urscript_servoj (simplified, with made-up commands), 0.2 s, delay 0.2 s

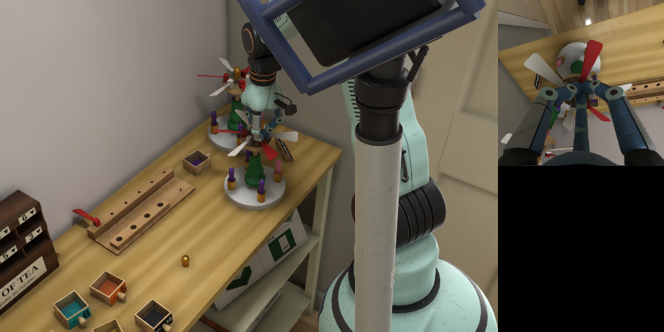R joints 27 14 114 5 45 -76, 367 -194 982, 0 0 -100, 70 71 0, 0, tips 0 -6 146, 8 5 146, -5 4 145. Torso joints 271. Base. Camera -197 725 1815, 41 -63 -65, -83 -55 1
servoj([0.4779, 0.2434, 1.9871, 0.0915, 0.7925, -1.3326])
rq_move(255)
set_thumb([0.000, -0.006, 0.146])
set_index([0.008, 0.005, 0.146])
set_middle([-0.005, 0.004, 0.145])
set_torso([0.271])
set_base([0.000, 0.000, 0.0000])

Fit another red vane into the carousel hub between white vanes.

servoj([0.4796, 0.2289, 1.9803, 0.0892, 0.8173, -1.3301])
rq_move(247)
set_thumb([0.000, 0.006, 0.139])
set_index([-0.009, -0.005, 0.135])
set_middle([0.008, -0.005, 0.135])
